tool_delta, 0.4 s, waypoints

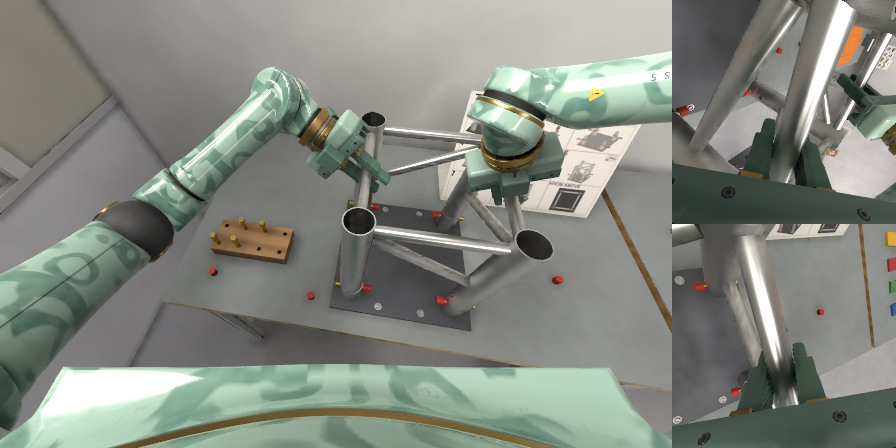R 302 355 288, 49 87 8, 87 -47 -15, 20. L 75 350 317, 77 55 -32, 55 -83 -9, 19. Base. Head 0 57. Camera 635, 0 84 54, 100 0 0

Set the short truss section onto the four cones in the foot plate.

R499498502500500500532 L499498501500500500533 B500500500
